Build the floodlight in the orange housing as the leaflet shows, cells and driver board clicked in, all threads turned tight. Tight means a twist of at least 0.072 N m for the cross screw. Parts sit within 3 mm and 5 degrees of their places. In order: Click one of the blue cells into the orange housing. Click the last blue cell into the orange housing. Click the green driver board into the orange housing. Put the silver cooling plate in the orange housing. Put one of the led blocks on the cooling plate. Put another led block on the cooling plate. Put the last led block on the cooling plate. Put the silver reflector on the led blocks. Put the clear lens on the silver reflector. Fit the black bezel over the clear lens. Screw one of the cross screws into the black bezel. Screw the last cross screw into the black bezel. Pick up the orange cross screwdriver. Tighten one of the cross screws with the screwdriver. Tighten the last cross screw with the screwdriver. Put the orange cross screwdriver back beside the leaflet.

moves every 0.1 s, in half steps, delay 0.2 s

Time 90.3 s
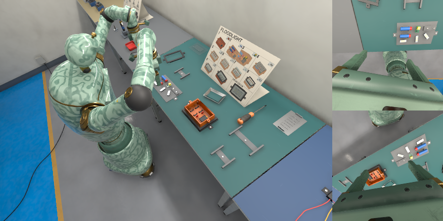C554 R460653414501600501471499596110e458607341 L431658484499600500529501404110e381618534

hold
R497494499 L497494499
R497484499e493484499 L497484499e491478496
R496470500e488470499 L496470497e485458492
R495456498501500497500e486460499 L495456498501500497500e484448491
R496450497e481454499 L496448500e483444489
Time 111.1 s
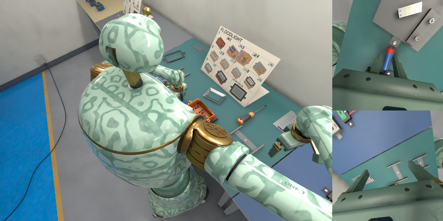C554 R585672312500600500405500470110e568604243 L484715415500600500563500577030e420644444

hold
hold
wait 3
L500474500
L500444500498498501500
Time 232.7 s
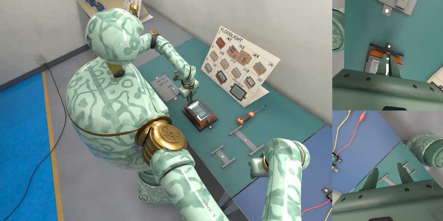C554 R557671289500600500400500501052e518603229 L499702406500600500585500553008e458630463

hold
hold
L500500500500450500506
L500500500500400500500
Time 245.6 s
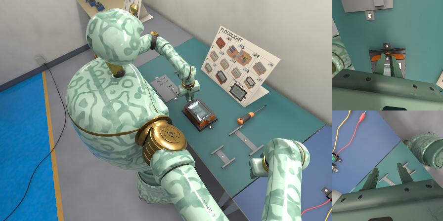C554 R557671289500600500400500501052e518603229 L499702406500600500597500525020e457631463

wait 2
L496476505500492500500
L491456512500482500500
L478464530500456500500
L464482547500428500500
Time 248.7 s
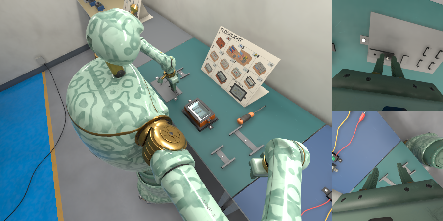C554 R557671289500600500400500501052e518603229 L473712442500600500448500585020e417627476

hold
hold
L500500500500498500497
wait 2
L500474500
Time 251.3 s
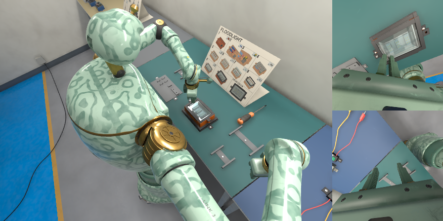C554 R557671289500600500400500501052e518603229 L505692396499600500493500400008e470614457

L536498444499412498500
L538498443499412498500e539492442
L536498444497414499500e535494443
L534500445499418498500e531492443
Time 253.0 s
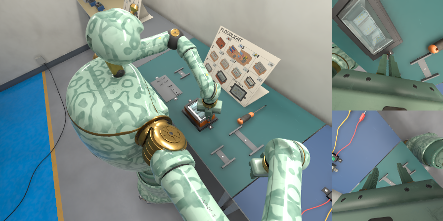C554 R557671289500600500400500501052e518603229 L521698371500600500596500472008e489612428

L499508498
L499508498
L500508500
L498506501
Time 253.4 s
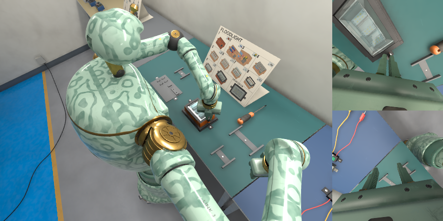C554 R557671289500600500400500501052e518603229 L521700371500600500596500472008e489614428

L498498501
hold
hold
hold
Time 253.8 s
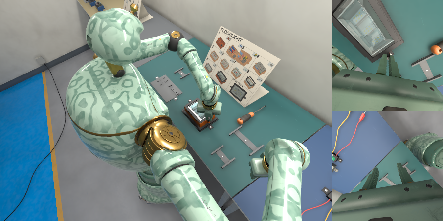C554 R557671289500600500400500501052e518603229 L521701371500600500596500472008e489614428

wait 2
L499500503500548500500
L498502501500598500500
L498504501503616501500
L498504501503620501500
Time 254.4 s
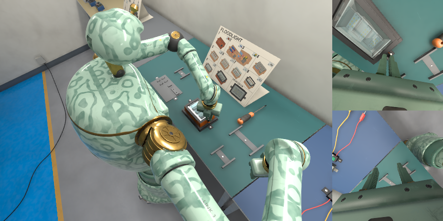C554 R557671289500600500400500501052e518603229 L521701371500600500586500450008e489615428

L496504502501620502500
L496504502501618502500
L496504502501618502500
L496504502501620502500
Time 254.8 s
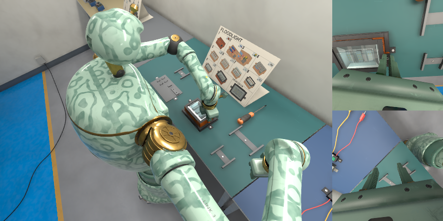C554 R557671289500600500400500501052e518603229 L521701371500600500514500401008e488620430

L496504502502620499500
L497504504502618499500
L497504504501618502500
L497504504503618501500
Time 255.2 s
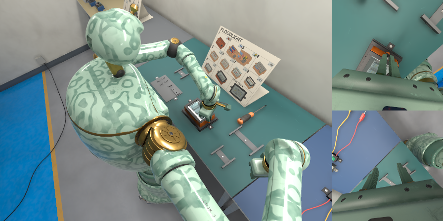C554 R557671289500600500400500501052e518603229 L521701370501600500432500427008e486625431

L497504504503618501500
L497504504503618501500
L497504504503618501500
L497504504503620501500
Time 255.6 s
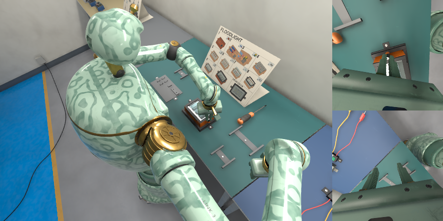C554 R557671289500600500400500501052e518603229 L521701370500600500400500508008e485629431

L497504504500620500500
L497504504500618500500
L497504504503620501500
L497504504503618501500
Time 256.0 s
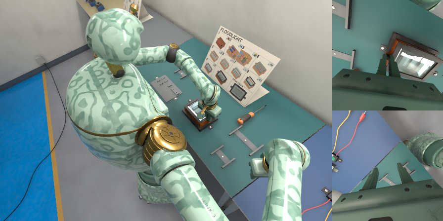C554 R557671289500600500400500501052e518603229 L521701370500600499444501583008e484633431

L497504504501618502500
L497504504500618500500
L497504504500618500500
L497504504501620502500
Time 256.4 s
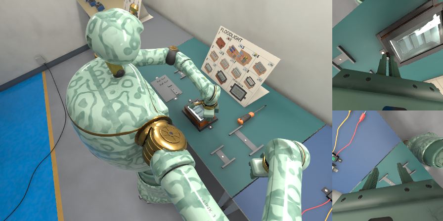C554 R557671289500600500400500501052e518603229 L521701371500600500530500595008e483636431

L496504502503620501500
L496504502502610499500
L496504502500570500500
L496504502501524502500
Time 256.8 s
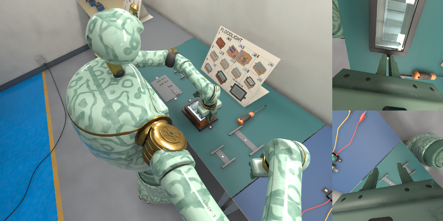C554 R557671289500600500400500501052e518603229 L521701371501600500593499536008e481640431

L496504502501504502500
hold
L498500501500500500500
hold
hold
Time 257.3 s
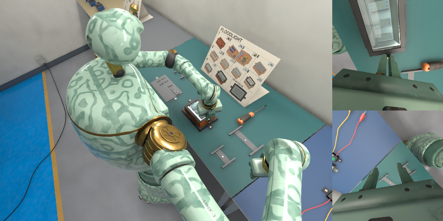C554 R557671289500600500400500501052e518603229 L521701371501600500599499516008e481641431

hold
L498500501500500500500
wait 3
L498500501500492500506
L498502501501448502500
L498504501501404502500
L498500501500384500500
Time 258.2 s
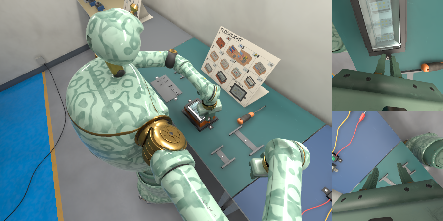C554 R557671289500600500400500501052e518603229 L521701371500600500597500523014e481641431

L498500501499382498500
L500500500499382498500
L500498500500382500500
L499498498500382500500
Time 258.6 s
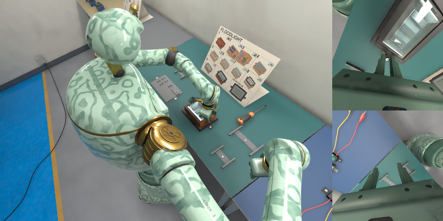C554 R557671289500600500400500501052e518603229 L521702371500600500546500589014e482638431

L500498500500382500500
L500498500500382500500
L500498500499382498500
L497500499499382498500
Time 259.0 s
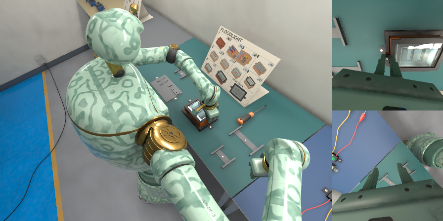C554 R557671289500600500400500501052e518603229 L521702371500600500469500595014e484634431

L498500501500382500500e504490500
L500498500498382501500
L500498500498384501500
L499498498500382500500
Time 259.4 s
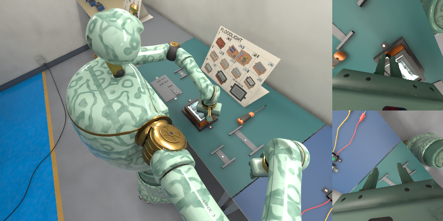C554 R557671289500600500400500501052e518603229 L521702371500600500403500524014e485630431

L499500498500382500500
L500500500500382500500
L498498501500382500500
L498498501499384498500
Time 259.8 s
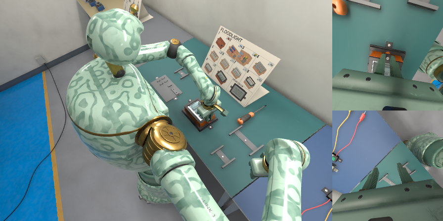C554 R557671289500600500400500501052e518603229 L521702371500600500421500439014e486626431

L500498500497384499500
L500500500498382501500
L500500500500382500500
L500498500499382498500
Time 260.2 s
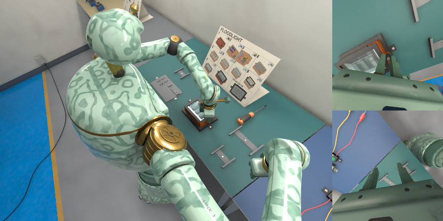C554 R557671289500600500400500501052e518603229 L521702371500600500498500400014e488621430

L500498500499382498500
L499498498498382501500e503484494
L500498500498390501500
L498500501500432500500
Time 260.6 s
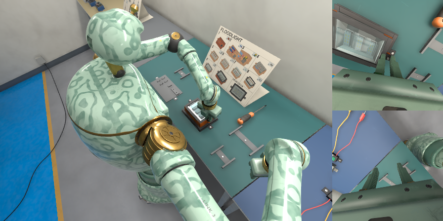C554 R557671289500600500400500501052e518603229 L521702371500600500577500436014e489616428

L498500501
hold
hold
L500498500499500498500
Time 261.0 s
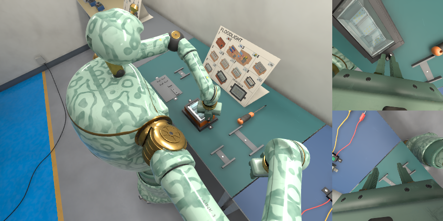C554 R557671289500600500400500501052e518603229 L521702371500600500596500473014e489614427

L500498500499508498493
L500500500500550500500
L497500499501594502500
L497500499501614502500
L498500501500618500497
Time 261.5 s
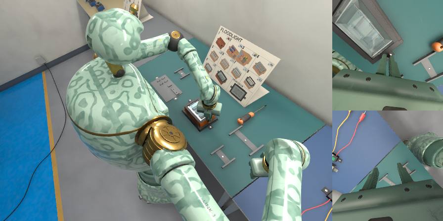C554 R557671289500600500400500501052e518603229 L521701371500600500594500465008e489615428

L496500502500618500500
L496500502503618501500
L496502502503620501500
L497500504501618502500
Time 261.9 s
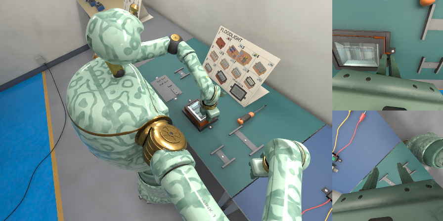C554 R557671289500600500400500501052e518603229 L521701371500600499525499403008e488620430

L496500505501618502500
L496502505502618499500
L496502505502618499500
L496502505503618501500
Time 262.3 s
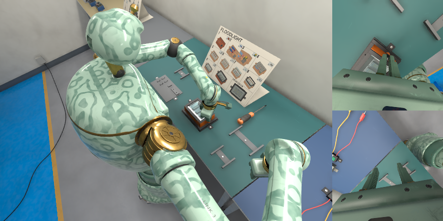C554 R557671289500600500400500501052e518603229 L521701370500600499440499420008e487625431

L496502505503618501500
L497502506503618501500
L498502505503618501500
L498502505503616501500
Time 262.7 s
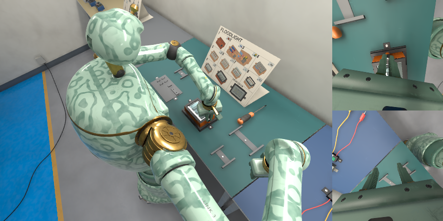C554 R557671289500600500400500501052e518603229 L521701370500600499400500497008e485629431

L498502505503616501500
L498502505502620499500
L498502505502618499500
L498502505502616499500
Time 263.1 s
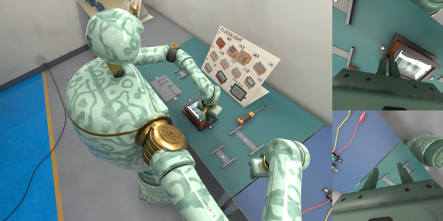C554 R557671289500600500400500501052e518603229 L521701370500600500436500577008e484633431

L499502503503618501500
L499502503503616501500
L499502503500618500500
L499502503500618500500
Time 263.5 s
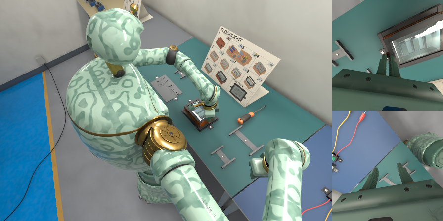C554 R557671289500600500400500501052e518603229 L521701371500600500519500598008e483636431

L498502501502618499500
L498502501500608500500
L496502502501568502500
L496502502501524502500
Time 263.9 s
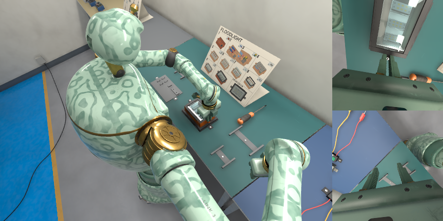C554 R557671289500600500400500501052e518603229 L521701371501600500589500546008e481640431

hold
hold
L498500501500500500500
hold
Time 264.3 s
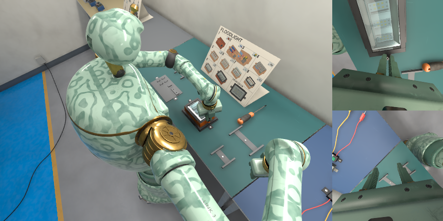C554 R557671289500600500400500501052e518603229 L521701371500600500599500516008e481640431

hold
hold
L498500501500500500500
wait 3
L498500501500490500506
L498500501501446502500
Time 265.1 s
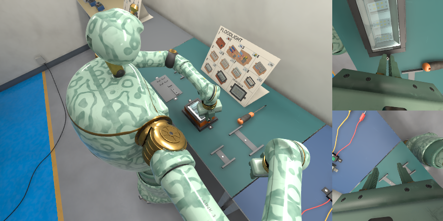C554 R557671289500600500400500501052e518603229 L521701371500600499599500515008e481641431

L498502501501404502500
L500500500500386500500
L498498501500382500500
L498498501500382500500
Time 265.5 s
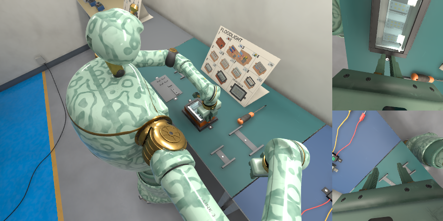C554 R557671289500600500400500501052e518603229 L521702371500600500580500560014e482639431

L499500498500380500500
L499500498500382500500
L500498500500382500500
L500498500500384500500
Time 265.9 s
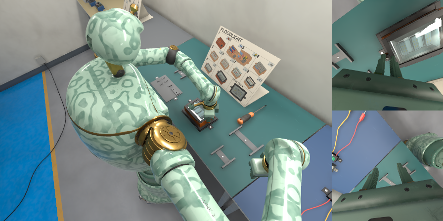C554 R557671289500600500400500501052e518603229 L521702371500600500502500600014e483635431

L498498501502382499500e504488500
L497498499500382500500
L500500500500384500500
L500500500500382500500
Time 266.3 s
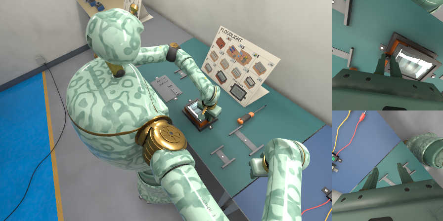C554 R557671289500600500400500501052e518603229 L521702371500600500423500564014e484632431

L499498498500384500500
L500498500500382500500
L500498500499380498500
L498498501499384498500
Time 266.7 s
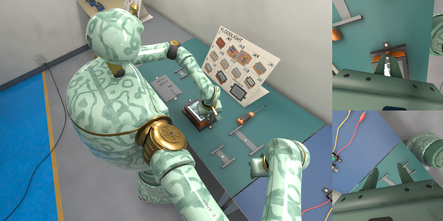C554 R557671289500600500400500501052e518603229 L521702371500600500402500480014e486628431

L498500501498384501500
L500500500498382501500
L500498500500380500500
L500498500500384500500
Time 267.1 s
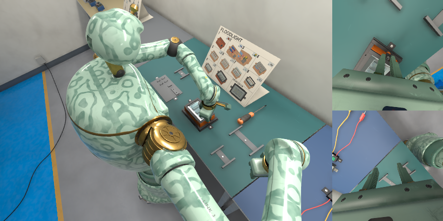C554 R557671289500600500400500501052e518603229 L521702371500600500455500411014e487624430

L499500498499384498500
L499498498499382498500
L500498500497382499500
L500498500497382499500
